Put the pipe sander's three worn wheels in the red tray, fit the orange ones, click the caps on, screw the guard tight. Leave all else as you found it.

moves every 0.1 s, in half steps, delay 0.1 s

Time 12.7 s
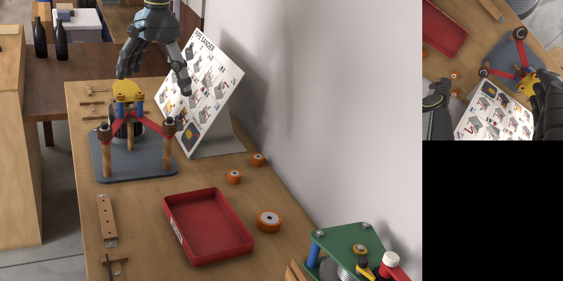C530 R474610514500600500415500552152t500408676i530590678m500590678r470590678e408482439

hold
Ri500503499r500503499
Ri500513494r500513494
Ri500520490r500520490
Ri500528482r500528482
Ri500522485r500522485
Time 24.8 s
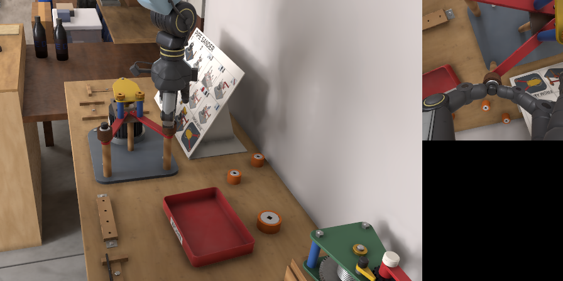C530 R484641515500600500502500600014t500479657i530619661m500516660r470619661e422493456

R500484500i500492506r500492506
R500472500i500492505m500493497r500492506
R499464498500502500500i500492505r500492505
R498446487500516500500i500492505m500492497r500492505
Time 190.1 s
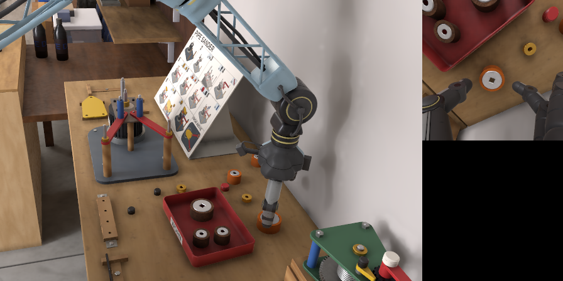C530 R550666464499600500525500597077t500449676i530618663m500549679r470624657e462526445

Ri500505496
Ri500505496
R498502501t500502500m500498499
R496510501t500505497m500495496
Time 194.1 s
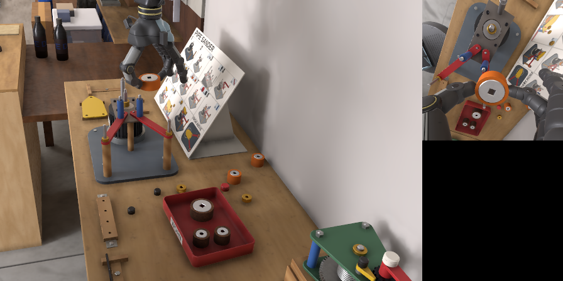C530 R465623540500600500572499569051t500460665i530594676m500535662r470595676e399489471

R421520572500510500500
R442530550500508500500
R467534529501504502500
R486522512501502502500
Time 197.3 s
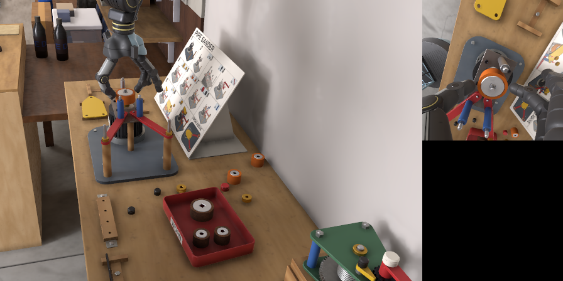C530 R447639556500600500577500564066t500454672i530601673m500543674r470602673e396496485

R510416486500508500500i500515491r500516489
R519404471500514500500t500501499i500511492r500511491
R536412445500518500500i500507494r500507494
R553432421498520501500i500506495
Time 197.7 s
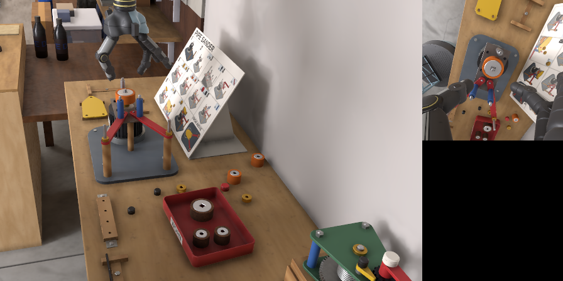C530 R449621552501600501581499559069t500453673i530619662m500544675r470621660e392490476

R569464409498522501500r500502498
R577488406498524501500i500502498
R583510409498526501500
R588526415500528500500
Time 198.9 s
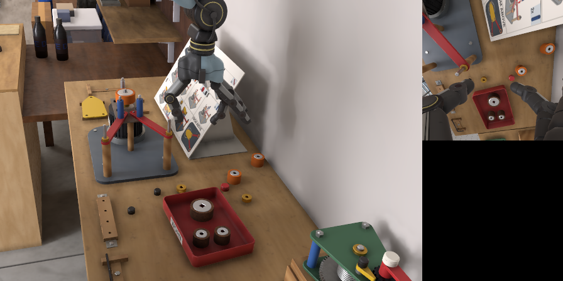C530 R504637511499600500600501506068t500453673i530624657m500544675r470624657e417498473

R592584490501524497500e578576534
R587590493501522497500
R575594498501520497500
R561592498501516497500
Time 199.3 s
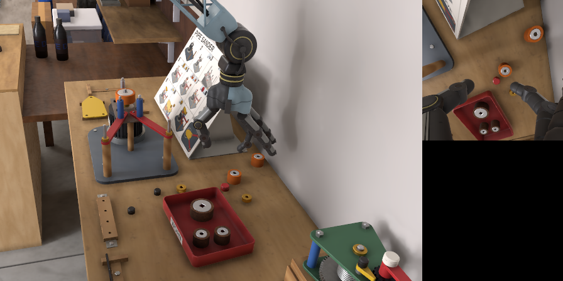C530 R523655509499600499599501489068t500453673i530624657m500544675r470624657e434514480

R538578499502512499500
R517560501503508498500
R507532503502504496500
hold
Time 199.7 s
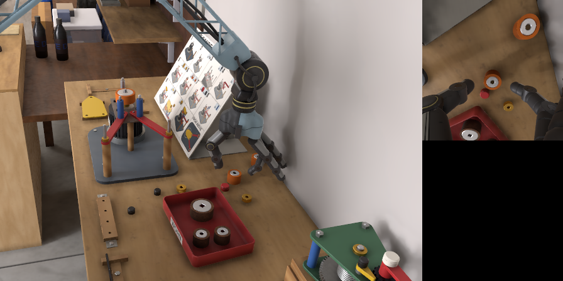C530 R530670509499600500598501481068t500453673i530624657m500544675r470624657e444527484

R498500501
hold
hold
hold
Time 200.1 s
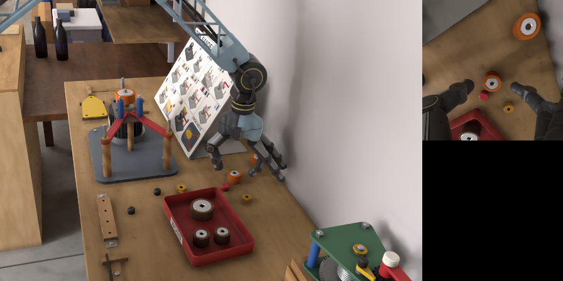C530 R530670509500600500598500481068t500453673i530624657m500544675r470624657e444528484

R500510500t500503495m500497495
R499522498t500505493m500496493
R499530498t500505492m500496492
R497530499t500504493m500496493
R500528500m500496492
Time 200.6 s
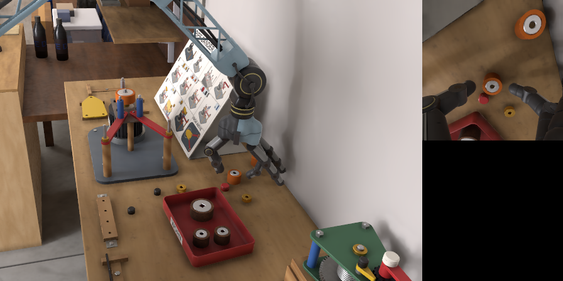C530 R530674509500600500598500481059t500458667i530624657m500540669r470624657e446530485

R500526500t500502497m500495493
R500516500t500501497m500496495
Rt500501497m500495498
Rt500502497m500496500
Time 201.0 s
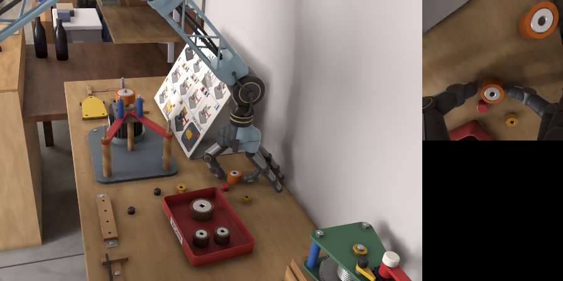C530 R530679509500600500598500481049t500462661i530624657m500534660r470624657e447532485

Rt500503498m500495500
Rt500504499m500495500
Rt500504500m500495500
Rm500495500
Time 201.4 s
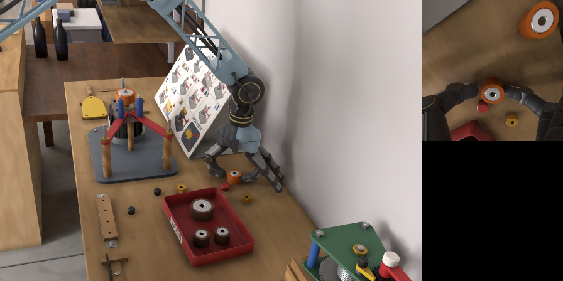C530 R530679509500600500598500481041t500464658i530624657m500529660r470624657e447532485

Rt500504500m500495500
Rt500506500m500500499
Rt500505498i500498502m500494497r500498502
Rt500508496i500494505m500486493r500494505
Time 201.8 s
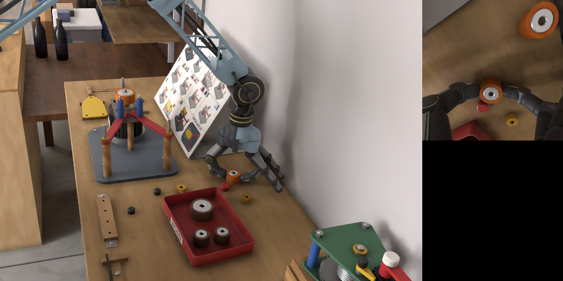C530 R530679509500600500598500481035t500468658i530624657m500526660r470624657e447532485

R500498500t500511495i500493506m500479490r500493506
R500486500i500492506r500492506
R497470499t500512496i500492506m500480491r500492506
R488448501500498500500i500492506r500492506
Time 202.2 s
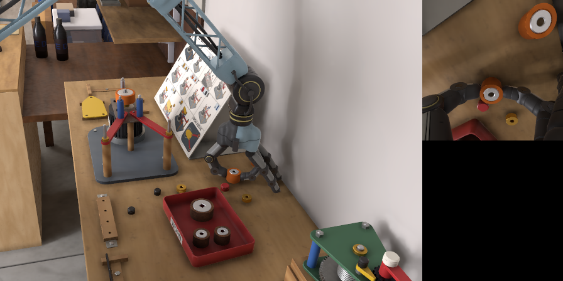C530 R530677509500600500598500481032t500469657i530617663m500524659r470616663e447532485

R478430503500496500500i500492505r500492505
R463412506500494500500t500512495i500492505r500492505
R447402507498492501500i500492505r500492505
R435400507498492501500i500492505r500492505
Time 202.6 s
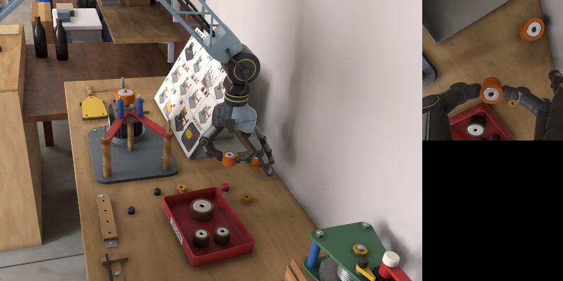C530 R524662510501600501599499484032t500469658i530607670m500524660r470607670e440522483

R429404509498492501500i500492505r500492505
R423408510499490503500i500492504r500493503
R418412511499490503500
R413418510499492503500
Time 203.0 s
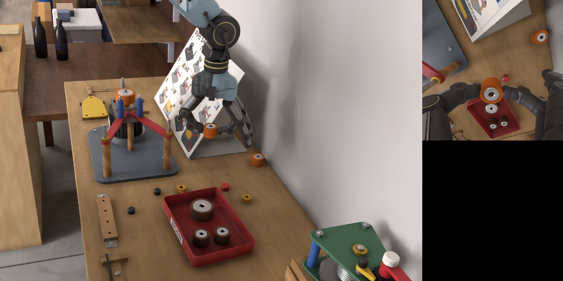C530 R509643512501600501600499491032t500470658i530598675m500524660r470598675e425506478

R408426510498492501500i500498501r500498501
R405444513498492501500
R408468513499494503500
R435502510499496503500
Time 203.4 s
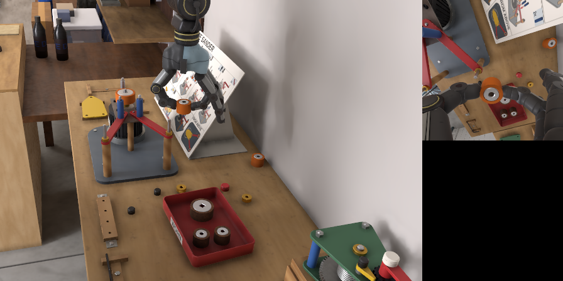C530 R490629514501600501600499496032t500470658i530595676m500524660r470595676e408493471

R466526503499496503500
R489526502
hold
R498498501
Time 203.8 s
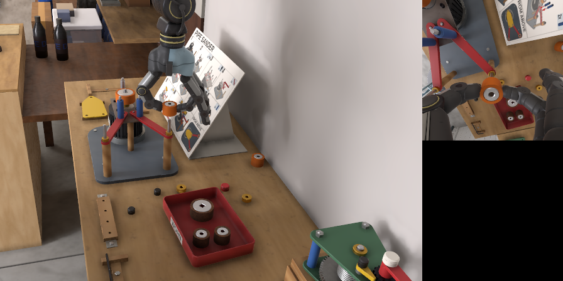C530 R484633514500600500600500499032t500470658i530595676m500524660r470595676e405491470

hold
R500502500
R500512500
R499522498
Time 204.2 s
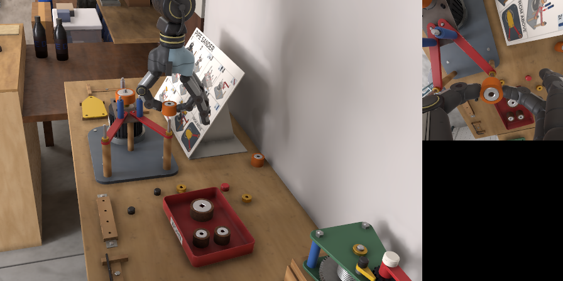C530 R483633514500600501600500499032t500470658i530595676m500524660r470595676e405491471

R500526500
R502524499
R501520497
R499518498
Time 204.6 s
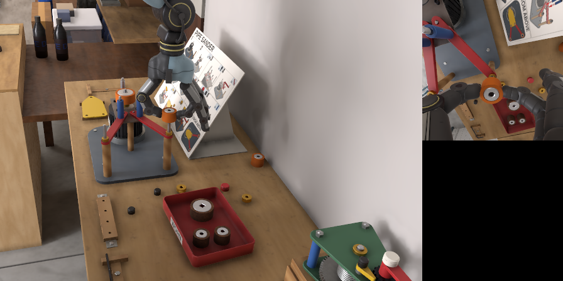C530 R483638514500600500600500499032t500470658i530595676m500524660r470595676e407493473

R500518500
R500520500
R500524500
R499528498
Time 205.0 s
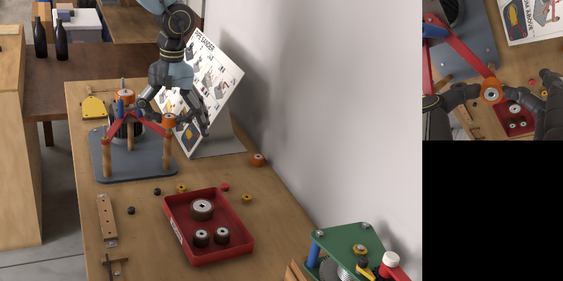C530 R483642514500600500600500499032t500470658i530595676m500524660r470595676e408495474

R500526500
R500518500
R500508500
hold
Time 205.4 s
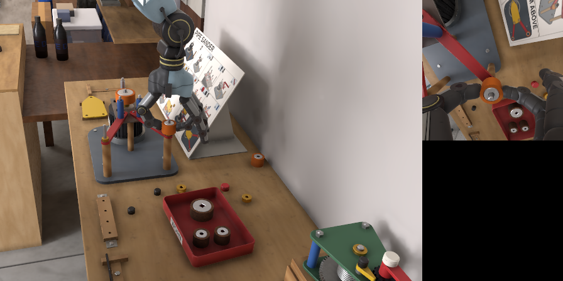C530 R484647514500600500600500499032t500470657i530595676m500525659r470595676e411497476

hold
Rt500506498m500490496
Rt500500501m500499500
R500500500t500499500m500500501
Rm500501500
Rt500499500
R500498500
R500480500t500495500i500502499m500504500r500502499
R500456500t500491505i500515492m500510502r500515492
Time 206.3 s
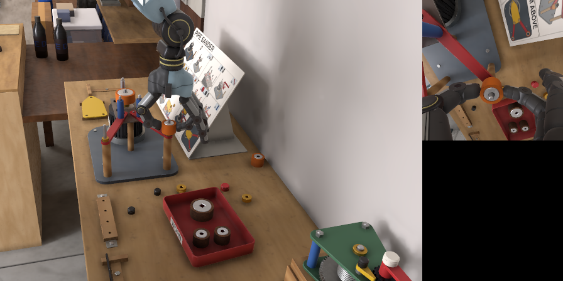C530 R483646514500600501600500499036t500468658i530595676m500527660r470595676e410497476

R500438500500502500500t500486510i500517491m500514507r500517491
R503432498500510500500t500488514i500516490m500513512r500516490
R523430484498530501500t500489514i500515489m500511515r500516489
R551432468498552501500t500491509i500513490m500510511r500513490
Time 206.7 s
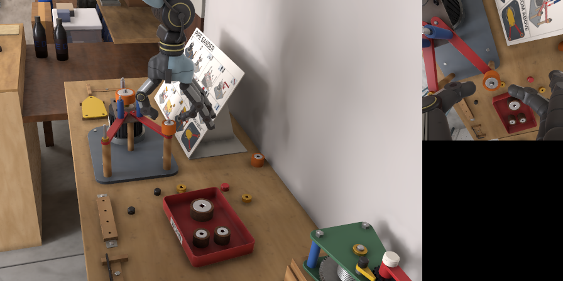C530 R484636514500600501600500496062t500455667i530610668m500540667r470610668e406492472

R584462456500574500500t500491505i500510492m500509506r500510492
R608500452500590500500t500490501i500505495m500510502
R617538463500600500500t500489500i500502498m500511501r500504496
R615556481499604498500t500489499m500512500
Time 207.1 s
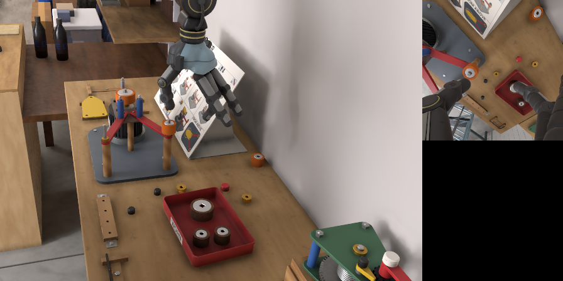C530 R499627506500600501586500449086t500443677i530623658m500552678r470621660e409494473

R602564502499602498500t500489500m500511500
R591566521501596497500t500489500m500511500r500503497
R584570536501592497500t500488500m500511500
R576572546501590497500t500486500m500512500
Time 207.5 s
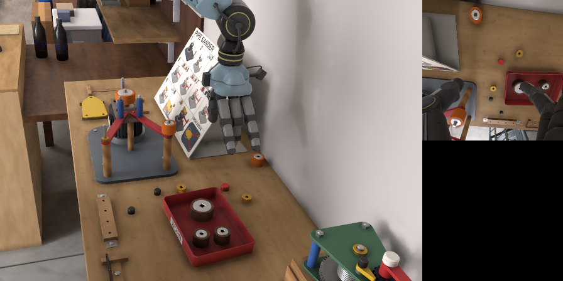C530 R520639506499600500530500405112t500431676i530624657m500566678r470621660e423511487

R569574553501586497500t500487499m500512499r500503497
R564580561501582497500t500490499m500510499
R557582561501574497500
R541576547501556497500t500498500m500503500r500503497
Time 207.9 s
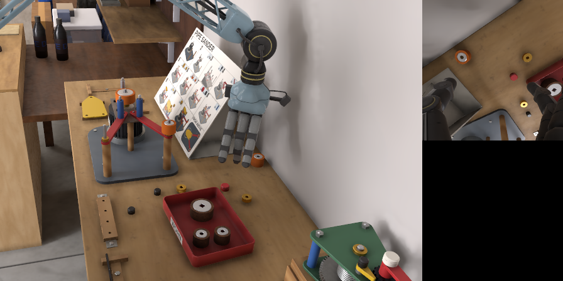C530 R535654516499600500468499405140t500417676i530624657m500580678r470620661e434534500

R524556529502536496500
R511528512502516496500r500503497e503530515
R502510503r500506494e497510509
Re498500504
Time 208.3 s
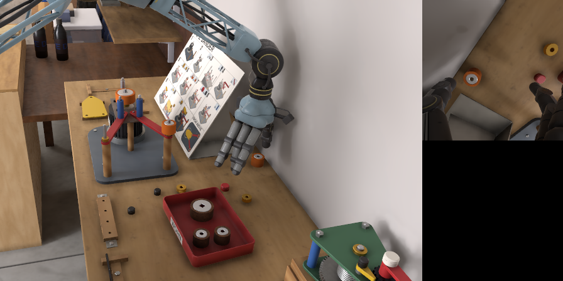C530 R541666523500600500442500419143t500418677i530624657m500583678r470618663e439548506

R501500502500500500500t500496499
hold
Rt500495498
R501502502
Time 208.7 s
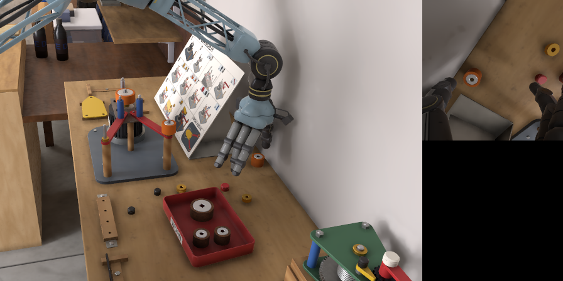C530 R541666523500600500442500419143t500417677i530624657m500583678r470619662e438548506

R500514500t500494498
R497526499t500494498
R498536501t500494498
R498536501
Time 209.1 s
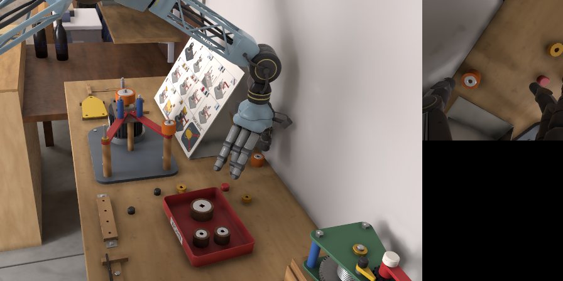C530 R541670523500600500442500419144t500416676i530624657m500583678r470619662e439549507

R500530500
R502520499t500495498
R503510501
hold
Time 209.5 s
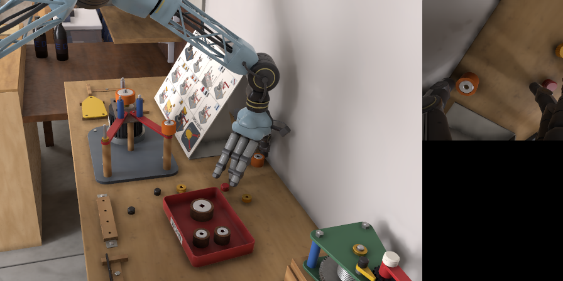C530 R541675523500600500442500419146t500415676i530624657m500583678r470619662e440552507

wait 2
R499500498t500500499m500498500
R496500493t500505500m500494500
R494500492t500510500m500491500
R492498491t500512501m500489500
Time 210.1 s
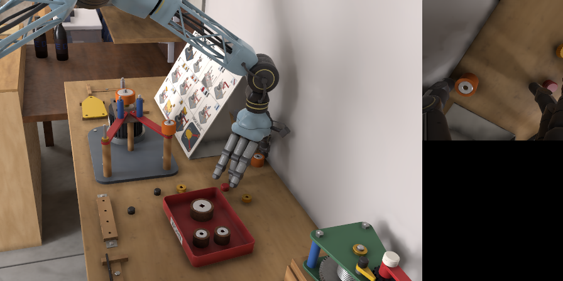C530 R540676523500600500442500419142t500415675i530624657m500581678r470619662e440552507

R493498493t500503501m500489500
R493498493t500494500m500489500
R493500490m500489500
R493500490m500489500
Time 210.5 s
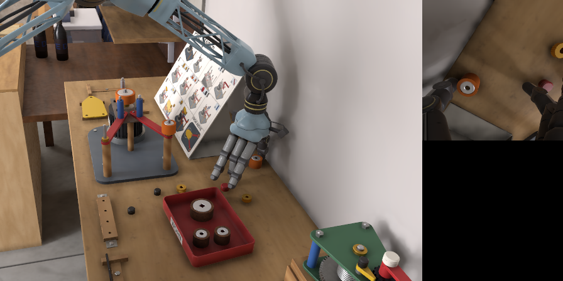C530 R539675521500600500442500419123t500421676i530624657m500568678r470619662e439550507

R493500490m500489500
R494500492m500488500
R493500493t500508500m500498500
R493500493t500517502i500496503m500490500r500503497
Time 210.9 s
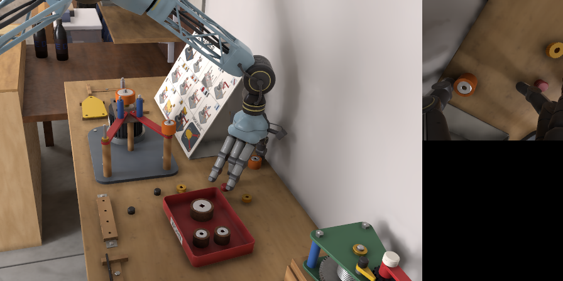C530 R538675519500600500442500419115t500416676i530624657m500554678r470619662e438549507

R493500490t500525502i500493506m500479498r500500499
R494498492t500528501i500492506m500469495r500496503
R499490498t500525499i500492506m500472494r500495504
R503480505t500519498i500492506m500482495r500496503
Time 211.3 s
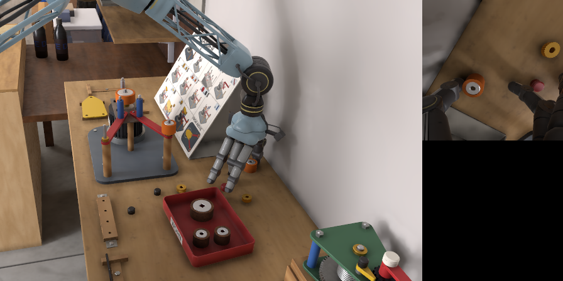C530 R537675517500600500442500419074t500437678i530619662m500535676r470614666e438547507

R503474505t500513498i500492505m500492498r500497502
R501474502t500514497i500492505m500498500
R500482500t500497500i500512491m500529506r500511492
Ri500513491
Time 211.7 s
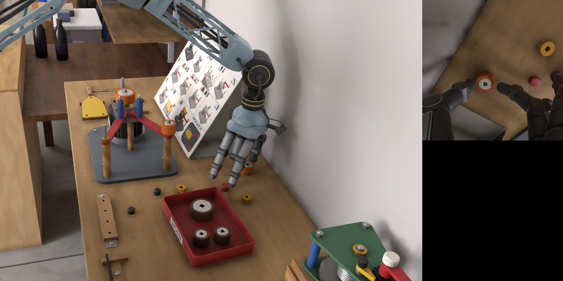C530 R537671518500600500442500419038t500457676i530609668m500518672r470609669e437545506

Rt500491501i500512491m500525504
Ri500506495r500505496
R501498502t500501497m500501497r500506494
R506494506t500505492m500495492
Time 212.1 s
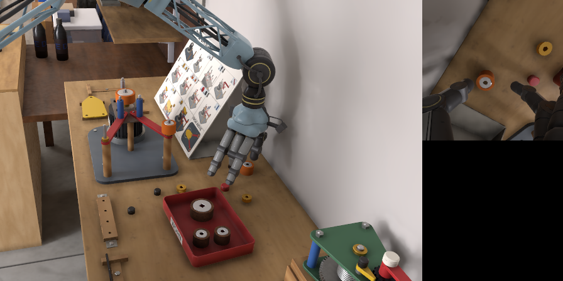C530 R537670518500600500442500419072t500451676i530622659m500546678r470619662e437545506

R509492511
R509498513t500504493m500495493
R509508513t500503498m500498500
R507508510t500507499i500496504m500490498r500498502
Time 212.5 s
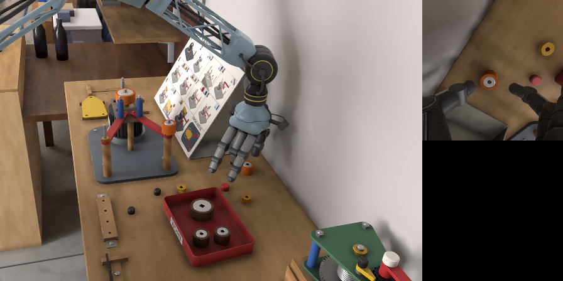C530 R538669520500600500442500419061t500456669i530625657m500540670r470624657e437546506

R502504503t500501498i500500499m500499498r500501500
Rt500502501i500499501m500495498r500499501
Rt500507499i500496503m500489496r500494505
R500502500t500499496i500502499m500502496r500500499
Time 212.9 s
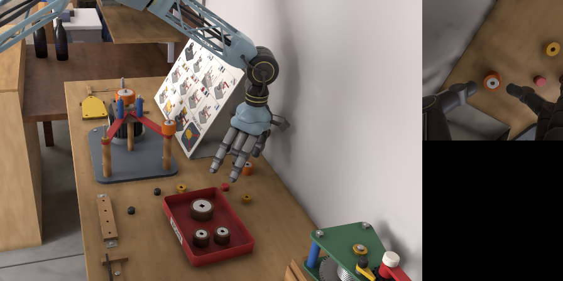C530 R539670521500600500442500419052t500461667i530623658m500536668r470625657e438547506

R500510500t500501492m500502493r500502498
R500520500t500499492m500505494
R500528500m500499496
R500530500t500501498m500496499
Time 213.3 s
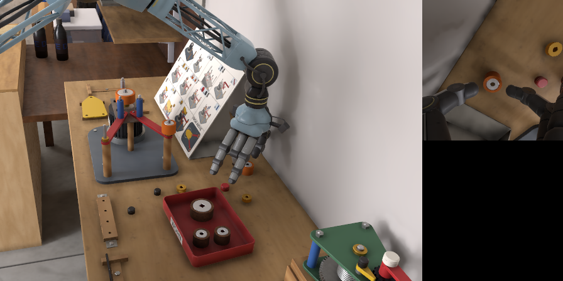C530 R539672521500600500442500419047t500463660i530624657m500534661r470624657e439548507

R497530499t500502500m500495500
R497528499t500503500m500495500
R500516500t500503500m500495500
Rt500503500m500495500
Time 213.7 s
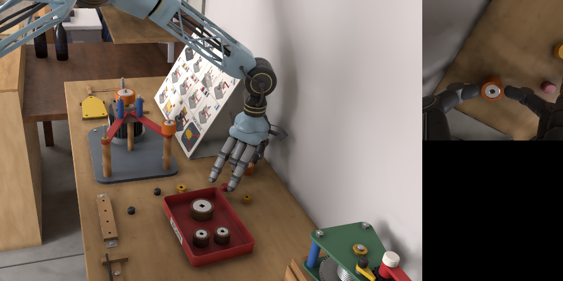C530 R539678521500600500442500419041t500465658i530625657m500529660r470624657e440552507

Rt500505500m500499500
Rt500505501m500501500
Rt500503499i500499501m500494498r500499501
Rt500506497i500495504m500486494r500496504
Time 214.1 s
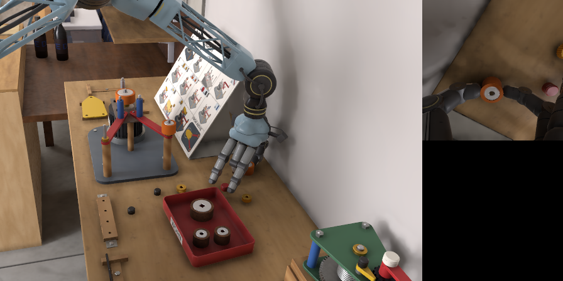C530 R539679521500600500442500419035t500469658i530625657m500528660r470624657e440552507

Rt500510495i500493506m500479490r500493506
R500498500i500493506r500492506
R500484500500498500500t500512495i500492506m500480491r500492506
R497464499500496500500i500492506r500492506
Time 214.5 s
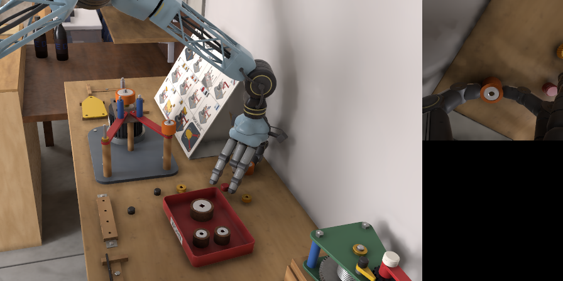C530 R539679521500600500442500419032t500470657i530619662m500525659r470618662e440552507

R493432500500488500500i500492506r500492505
R486408497500480500500i500492505r500492505
R472386494500474500500i500492505r500492505
R457378490498468501500i500495503r500492505e446410481
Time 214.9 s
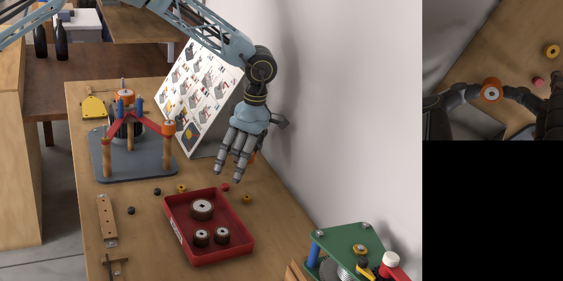C530 R538667521500600500448501414031t500470657i530610669m500525660r470609669e437543505

R438382486498462501500i500494503r500492505e434404477
R422392484498460501500r500491504e425400471
R407406480499458503500e420398462
R396418478499456503500i500495502r500495502
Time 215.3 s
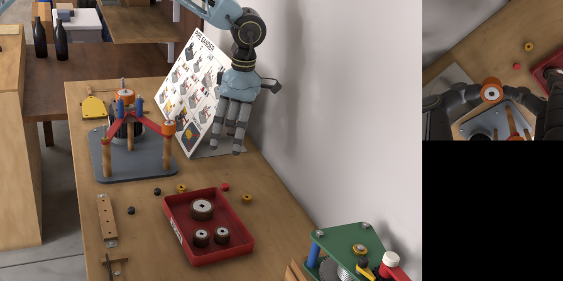C530 R526643519501600501472501404031t500470657i530602673m500525660r470599674e423523500

R385434475498454501500
R378444475497454502500i500495502
R372458474497454502500
R371468473498454504500
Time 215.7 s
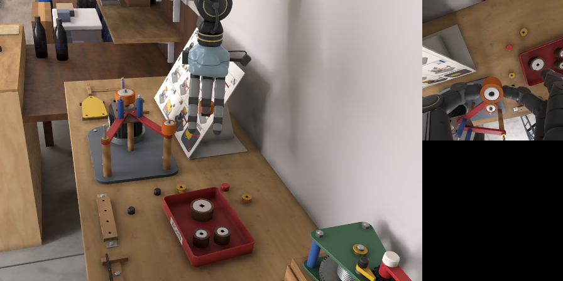C530 R503628514501600501504501400031t500470657i530597675m500525660r470595676e405502489

R369480472498454504500
R367488473498456501500
R365500474498458501500
R367508473499462503500
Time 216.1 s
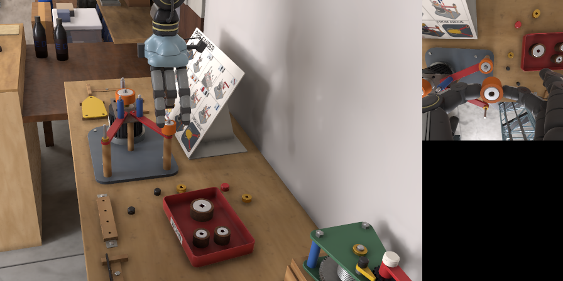C530 R477624508501600501536500407031t500470657i530595676m500525660r470595676e388487473

R374520473498466504500
R385530475498470501500
R414536483498478501500
R445536489499486503500
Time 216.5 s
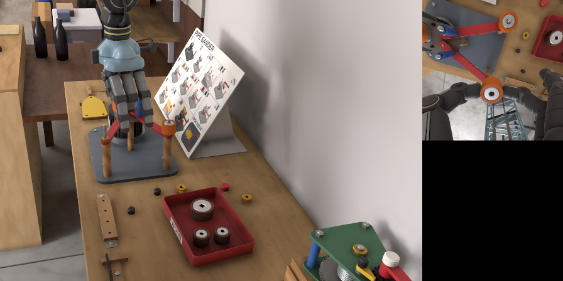C530 R451627502501600501558500419031t500470657i530595676m500525660r470595676e378480458

R478524496499494503500
R494510499
hold
hold
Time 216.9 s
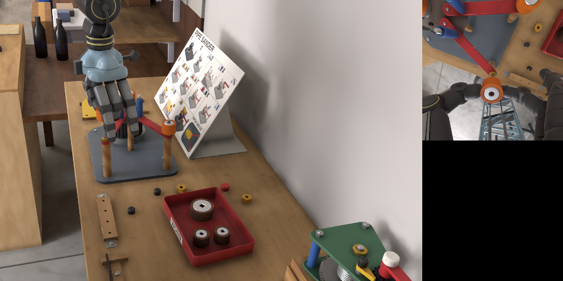C530 R444633501500600500563500422031t500470657i530595676m500525660r470595676e377479458

R500512500
R501524497
R501528497
R501522497
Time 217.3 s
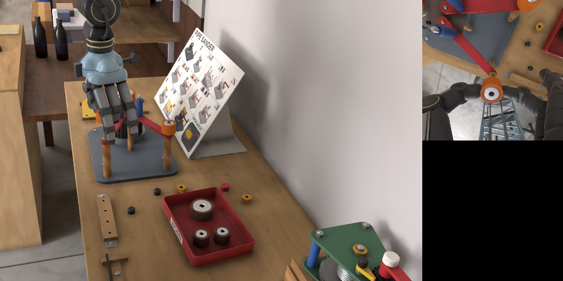C530 R444635501500600500563500422031t500470657i530595676m500525660r470595676e378480460

R499518498
R499518498
R500518500
R500518500
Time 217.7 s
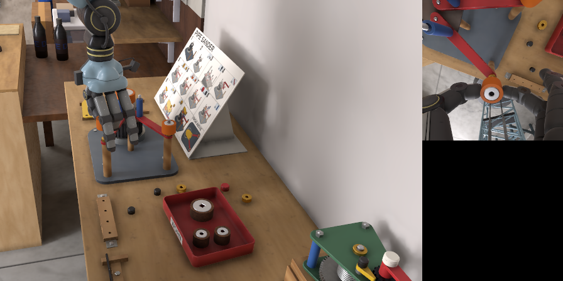C530 R444640500500600500563500422031t500470657i530595676m500525660r470595676e380482463

R500524500
R500528500
R500526500
R500518500
